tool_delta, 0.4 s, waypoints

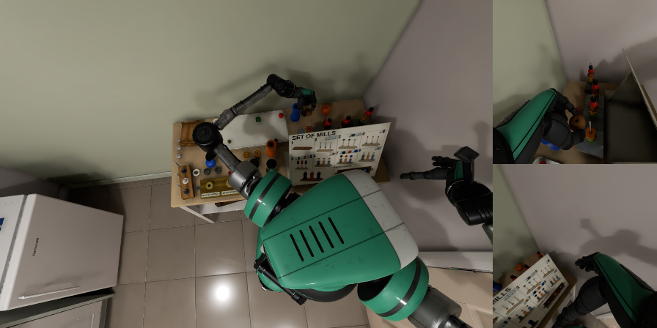R 433 632 217, -32 84 44, 90 13 42, 96, tips 15 -12 123, 21 106 124, 4 106 125, -13 107 122, -28 104 102. L 195 853 573, 27 89 -37, -80 0 -60, 18, tips 15 -23 124, 15 -68 125, 7 -44 69, -10 -41 61, -22 -40 55. Base. Camera 1070, -9 93 36, 100 9 0

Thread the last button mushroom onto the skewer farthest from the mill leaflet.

Rt500500500 L523500518500499499485t500495499i501504499m500500501r500501500l500500500 B500500500
